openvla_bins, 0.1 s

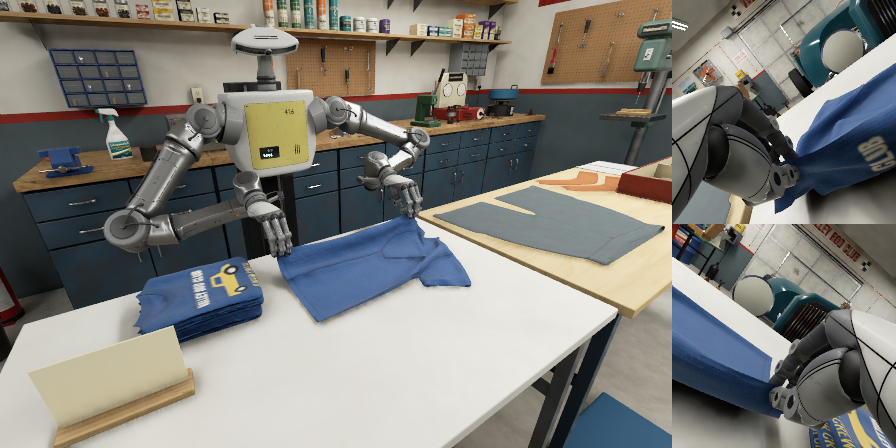R -136 68 803, 28 96 -5, 43 -17 -89, 0, tips 19 50 131, 25 64 135, 6 61 135, -11 57 131. L 231 -29 997, 28 96 -5, -43 17 89, 0, tips 18 -48 132, 25 -64 136, 6 -60 135, -11 -56 131. Base. Camera 450, -3 -91 -41

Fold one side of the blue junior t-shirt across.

125 131 134 128 128 128 0 128 128 128 128 128 128 128 128 128 128 128 128 125 131 135 128 128 128 1 128 128 128 128 128 128 128 128 128 128 128 128 128 128 128
